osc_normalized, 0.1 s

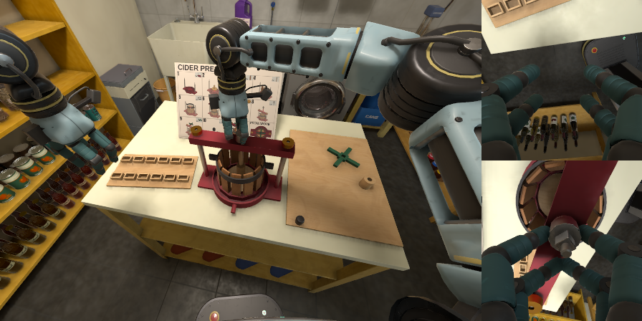R 510 -14 1079, -2 -1 -100, -99 -12 2, 23, tips 18 -17 130, 19 22 131, -19 5 125, -19 -5 125. L 421 300 1105, 0 0 -100, -40 -91 0, 43, tips 19 30 131, 19 -30 131, -19 -29 131, -19 29 131. Base. Head -4 50. Camera 131 -4 1422, 64 -5 -77, -7 -100 0

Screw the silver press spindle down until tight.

[0.008, -0.001, 0.000, -0.006, 0.001, -0.123, 0.85, 0.000, 0.000, 0.000, 0.000, 0.000, 0.000, 0.000, 0.000, 0.000, 0.000, 0.000, 0.000, 0.000, 0.000, 0.000, 0.000, 0.000, 0.000, 0.23, 0.000, 0.000, 0.000, 0.000, 0.000, 0.000, 0.000, 0.000, 0.000, 0.000, 0.000, 0.000, 0.000, 0.000, 0.000, 0.000, 0.000]
